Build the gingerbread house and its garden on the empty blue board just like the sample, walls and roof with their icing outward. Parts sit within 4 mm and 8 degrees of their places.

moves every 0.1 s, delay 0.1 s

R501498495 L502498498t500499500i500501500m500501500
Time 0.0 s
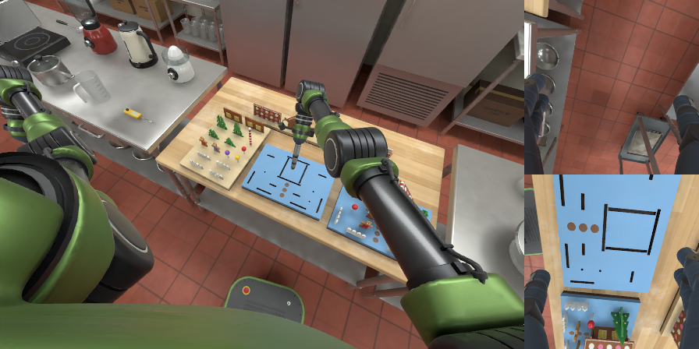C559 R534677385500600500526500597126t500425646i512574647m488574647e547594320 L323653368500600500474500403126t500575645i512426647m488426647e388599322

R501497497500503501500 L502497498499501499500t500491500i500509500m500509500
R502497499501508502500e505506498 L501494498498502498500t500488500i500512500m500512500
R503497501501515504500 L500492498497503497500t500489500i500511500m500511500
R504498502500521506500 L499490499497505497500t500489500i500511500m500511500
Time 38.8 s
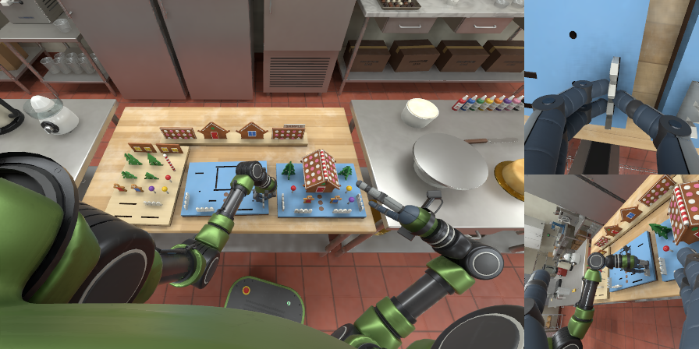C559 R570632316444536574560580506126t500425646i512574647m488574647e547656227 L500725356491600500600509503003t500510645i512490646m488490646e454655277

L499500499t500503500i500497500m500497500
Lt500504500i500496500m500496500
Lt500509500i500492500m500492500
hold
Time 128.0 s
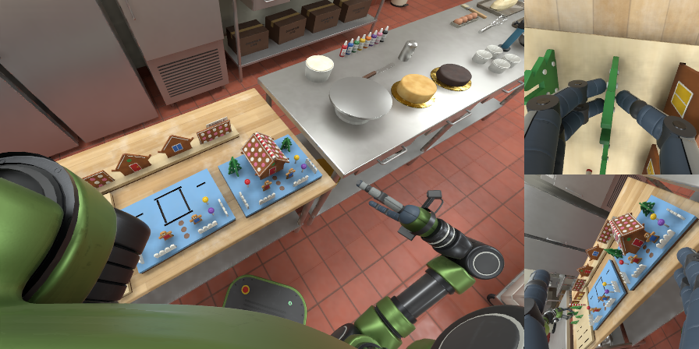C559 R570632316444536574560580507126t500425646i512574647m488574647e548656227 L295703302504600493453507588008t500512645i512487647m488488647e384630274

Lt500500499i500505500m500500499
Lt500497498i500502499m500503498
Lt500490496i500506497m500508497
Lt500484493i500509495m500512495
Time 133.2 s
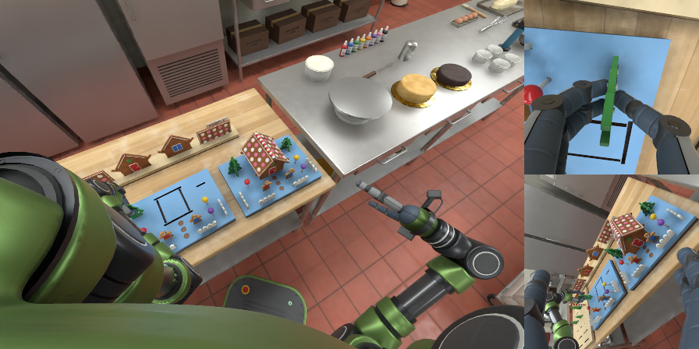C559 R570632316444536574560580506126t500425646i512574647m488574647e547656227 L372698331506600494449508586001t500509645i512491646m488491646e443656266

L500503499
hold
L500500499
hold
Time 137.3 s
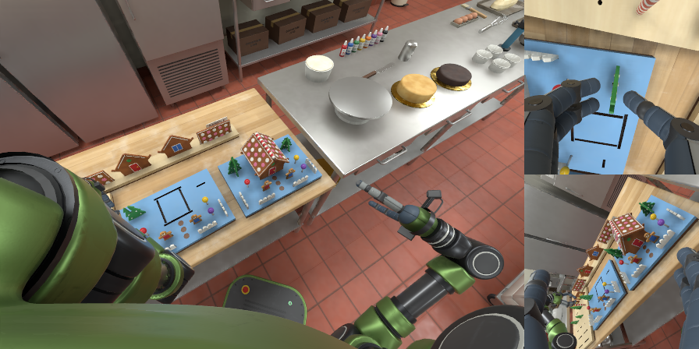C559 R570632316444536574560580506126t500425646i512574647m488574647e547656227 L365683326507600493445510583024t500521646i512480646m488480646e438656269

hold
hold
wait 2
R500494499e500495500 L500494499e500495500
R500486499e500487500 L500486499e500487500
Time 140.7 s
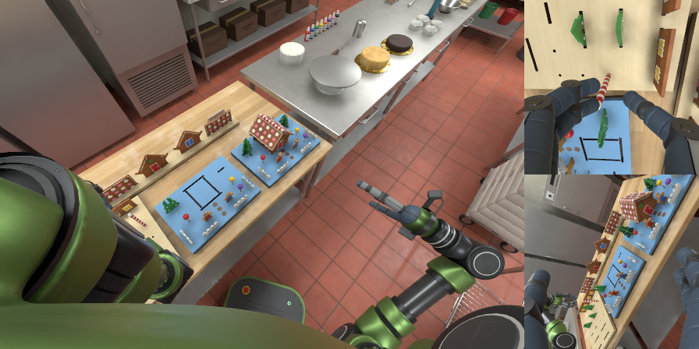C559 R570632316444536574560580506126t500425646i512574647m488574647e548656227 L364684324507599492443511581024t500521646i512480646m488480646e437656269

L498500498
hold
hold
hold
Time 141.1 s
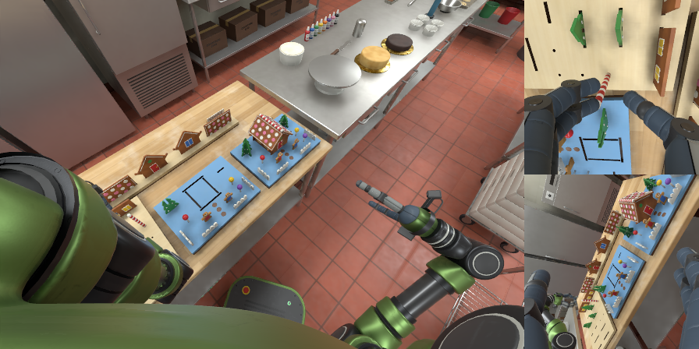C559 R570632316444536574560580507126t500425646i512574647m488574647e548656227 L364684324508599492443511581024t500521646i512480646m488480646e438656269

hold
L495503495499498500500
L487508489499496500500
L478515482498494499500
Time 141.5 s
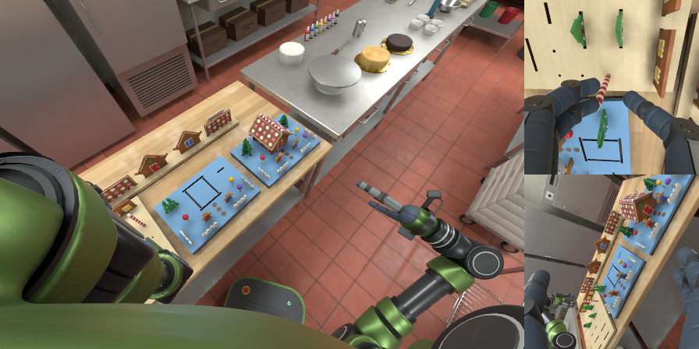C559 R570632316444536574560580506126t500425646i512574647m488574647e547656227 L363685324508599491442512581024t500521646i512480646m488480646e437655269

L473519478498492499500
L473523478497492499500
L477524480498493499500
L485523485498495500500
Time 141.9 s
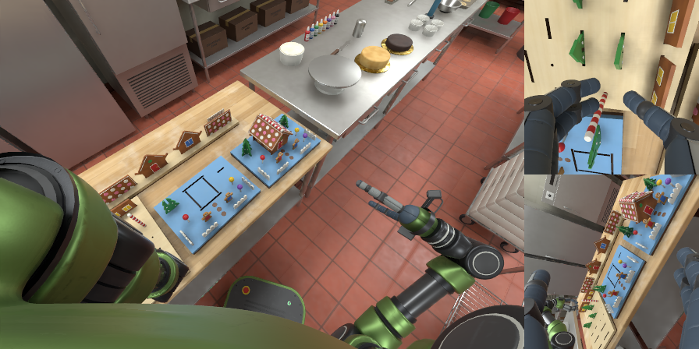C559 R570632316444536574560580507126t500425646i512574647m488574647e548656227 L355692317510599489436515575024t500521646i512480646m488480646e434655270

L492519490499497500500
L498512494
hold
hold
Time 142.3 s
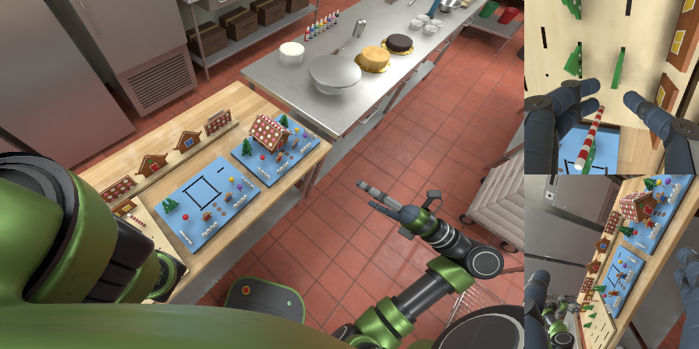C559 R570632316444536574560580506126t500425646i512574647m488574647e548656227 L352698314511599488433516573024t500521646i512480646m488480646e433655269

L500500499
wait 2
L500508499
L500516499
L500522498
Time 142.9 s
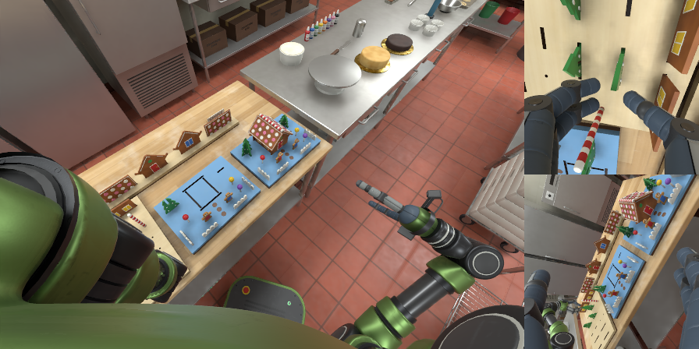C559 R570632316444536574560580506126t500425646i512574647m488574647e548656227 L352698314511599488433516573024t500521646i512480646m488480646e433655269

L499521499
L500515499
hold
hold
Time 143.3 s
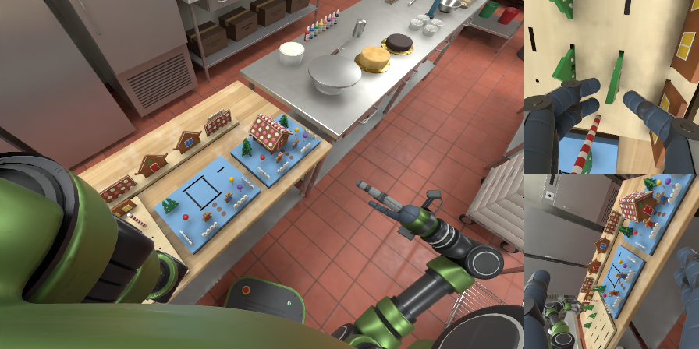C559 R570632316444536574560580506126t500425646i512574647m488574647e548656227 L351705314511599488433516572024t500521646i512480646m488480646e434655269

Lt500496500i500504500m500504500
Lt500495500i500505500m500505500
Lt500495500
Lt500495500i500505500m500505500
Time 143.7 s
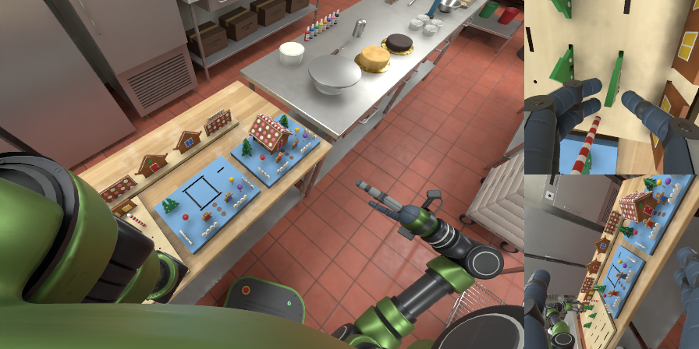C559 R570632316444536574560580506126t500425646i512574647m488574647e548656227 L351706314511599488433516573018t500518646i512483647m488483646e434655269

Lt500495500i500505500m500505500
Lt500495500i500505500m500505500
Lt500495500i500505500m500505500
Lt500495500i500505500m500505500
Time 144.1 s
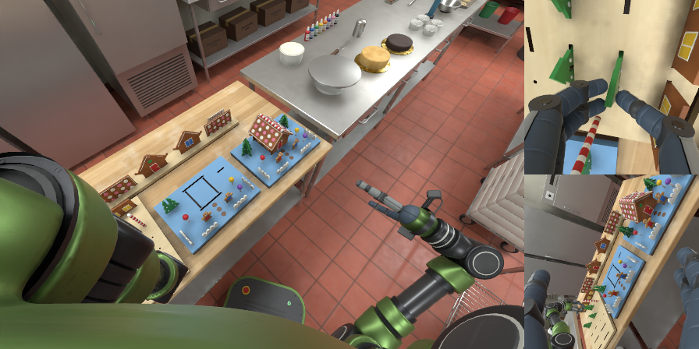C559 R570632316444536574560580506126t500425646i512574647m488574647e548656227 L352706314511599488433516573007t500512646i512488647m488488647e434655269

Lt500499500i500501500m500501500
Lt500494497i500505498m500504498
Lt500488494i500509496m500509496
Lt500484491i500512494m500512494
L500499499t500485492
L500494499i500512495m500512495
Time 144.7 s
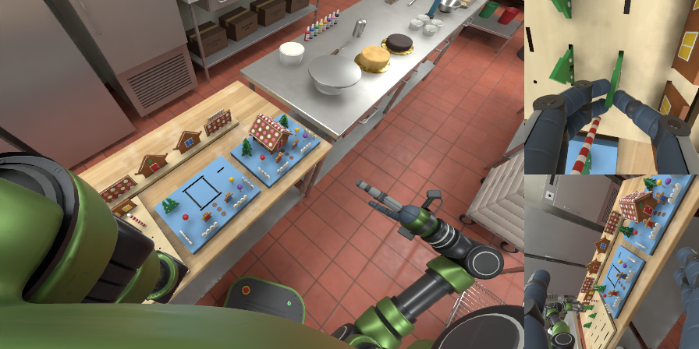C559 R570632316444536574560580506126t500425646i512574647m488574647e548656227 L352706314511599488433516573000t500508645i512491646m488491646e434655269

L500488499
L500482499
L501480499
L501485499
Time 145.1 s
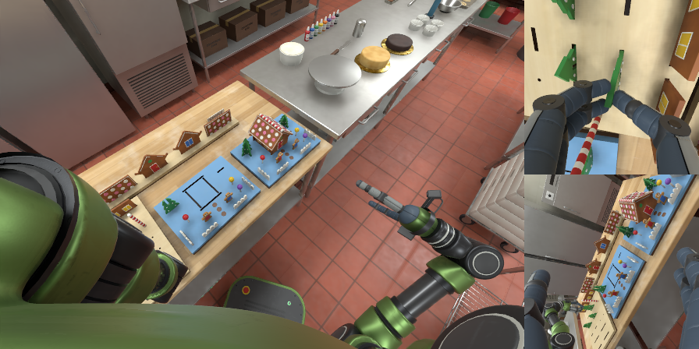C559 R570632316444536574560580506126t500425646i512574647m488574647e548656227 L351702314511599488433516573000t500508644i512491646m488491646e434655269

L501491499
L500496499
hold
hold
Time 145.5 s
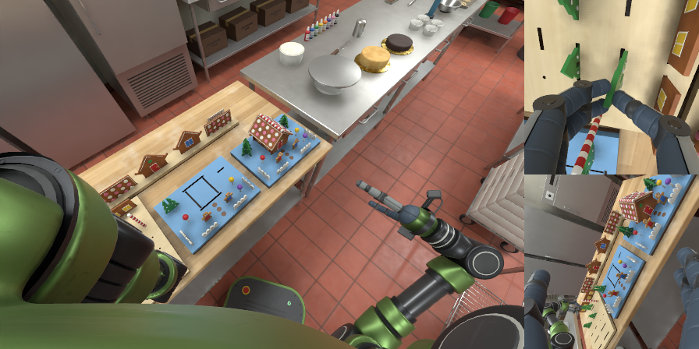C559 R570632316444536574560580506126t500425646i512574647m488574647e548656227 L351700314511599488433516573000t500508644i512491646m488491646e433655269

hold
L504490502500504500500
L508480508500508501500
L517472517500515501500
L525469526500523501500
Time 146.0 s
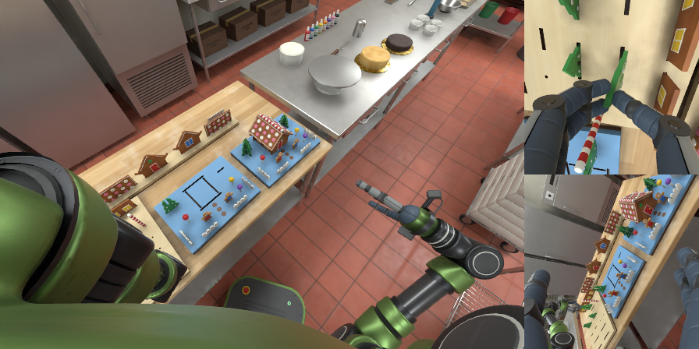C559 R570632316444536574560580506126t500425646i512574647m488574647e548656227 L352697315510599488435516575000t500508644i512491646m488491646e433655270

L533469532500530501500
L539470536500535501500
L543472535500537501500t500487494i500513494m500513494
L546475531499538500500
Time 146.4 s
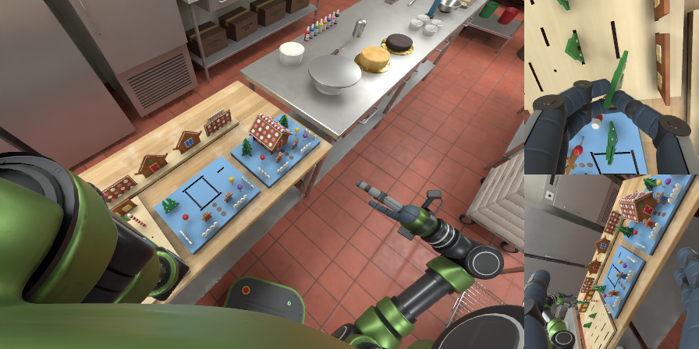C559 R570632316444536574560580506126t500425646i512574647m488574647e548656227 L362687325504599485460515591000t500508644i512491646m488491646e434655271

L548477527498538500500
L549478524497539499500
L550479521497540499500
L550480519497539499500
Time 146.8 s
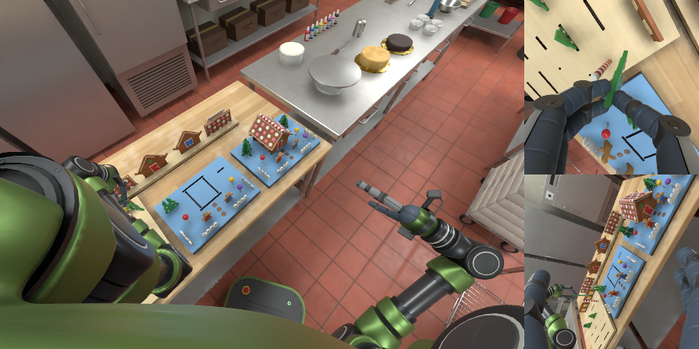C559 R570632316444536574560580506126t500425646i512574647m488574647e547656227 L377679335496598483503517599000t500508644i512491646m488491646e436655273

L548484517497538499500
L544487515497535499500
L538494512497530498500
L530499510498525499500
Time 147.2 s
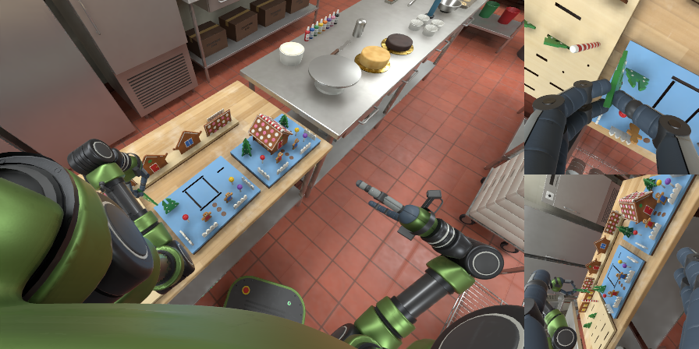C559 R570632316444536574560580506126t500425646i512574647m488574647e547656227 L392674341489598482544521587000t500508644i512491646m488491646e438655275

L521507506499518499500
L513512503499511499500
L507511501
L503506500500502499500
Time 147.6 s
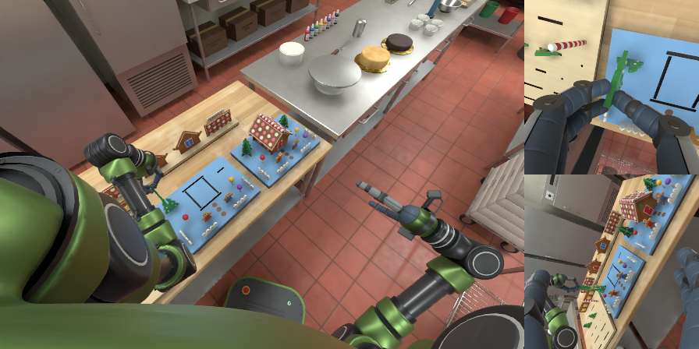C559 R570632316444536574560580506126t500425646i512574647m488574647e547656227 L400675344486598483564522574000t500508644i512491646m488491646e439655275

hold
hold
hold
L500500499
L500501499501499499500
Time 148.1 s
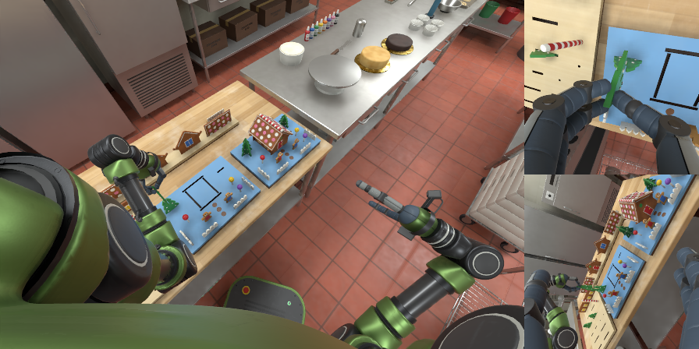C559 R570632316444536574560580506126t500425646i512574647m488574647e547656227 L401677344486598483565522573000t500508644i512491646m488491646e440655275

L500507499
L500513498
L500519498500499500500
L500522499
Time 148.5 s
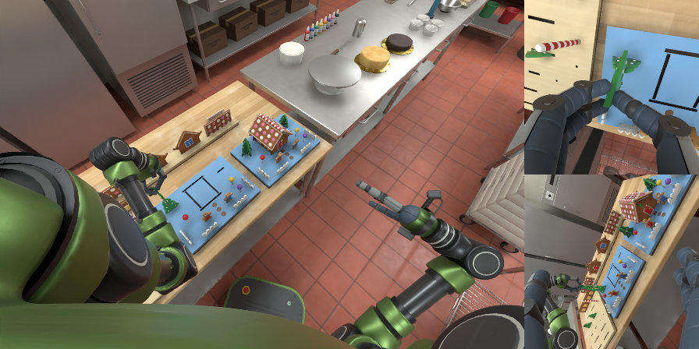C559 R570632316444536574560580506126t500425646i512574647m488574647e547656227 L401680344487598484565520574000t500508644i512491646m488491646e440655274

L500522499
L500520499
L500516499
L500511499
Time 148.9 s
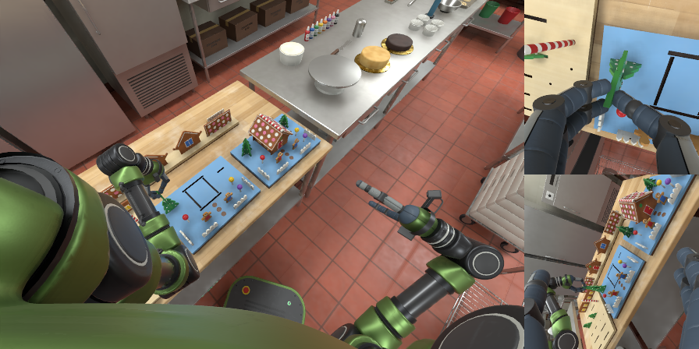C559 R570632316444536574560580506126t500425646i512574647m488574647e547656227 L401687344487598484564521574000t500508644i512491646m488491646e441656272

L500508499
L500506499
L500505499
L500505499
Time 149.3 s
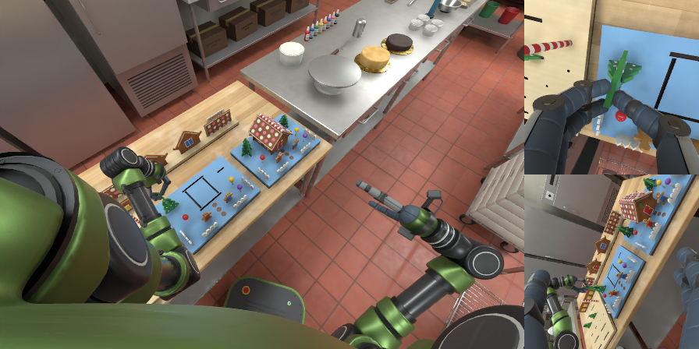C559 R570632316444536574560580506126t500425646i512574647m488574647e547656227 L401690344487598484564521574000t500508644i512491646m488491646e442656271

hold
hold
hold
hold
L500505499
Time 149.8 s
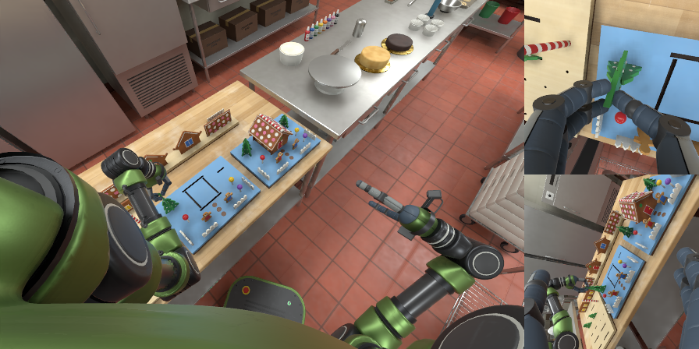C559 R570632316444536574560580506126t500425646i512574647m488574647e547656227 L401691344487598484564521574000t500508644i512491646m488491646e442656271

L500511499
L500515498
L500516498
L500515499
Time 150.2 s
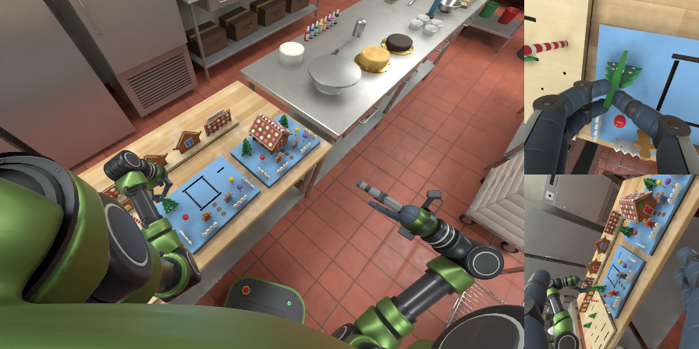C559 R570632316444536574560580506126t500425646i512574647m488574647e547656227 L401695344487598484564521574000t500508644i512491646m488491646e443656270

L501514499t500491497i500510496m500510496
L501509499t500497499i500504499m500504499
Lt500501500i500499500m500499500
L500501499t500502500i500498500m500498500
